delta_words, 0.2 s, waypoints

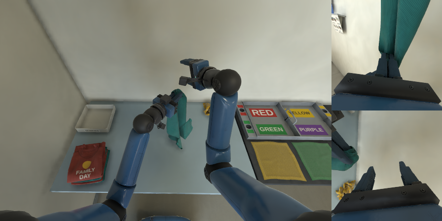R 83 366 518, -39 41 83, -23 -91 34, 66. L 56 474 490, 62 10 78, -79 0 62, 7. Base. Head 0 50. Camera 963, 0 77 64, 100 0 0

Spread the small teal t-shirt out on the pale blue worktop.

R right 69 down 24 near 36 tipaway 10 ccw 16 tipright 12 L left 20 up 18 away 3 tipnear 4 tipleft 3 close 1 B501501500 E500503
